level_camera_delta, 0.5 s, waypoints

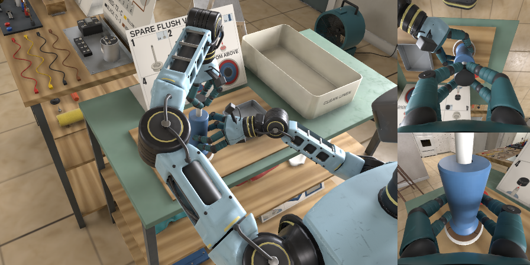R 28 760 745, -92 36 13, 14 -1 99, 47, tips 19 -31 130, 19 33 131, -19 31 131, -19 -30 131. L 23 628 745, 0 100 0, -85 0 -53, 4, tips 19 11 127, 19 -9 127, -19 -17 129, -19 19 129. Base. Camera 1676, 2 71 70, 100 -3 0

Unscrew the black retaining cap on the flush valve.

R500512501499500499485t499526491i500458482m500459482r500539483 L500500501500499500532t499517503i500480503m500488501r500512502 B500500500
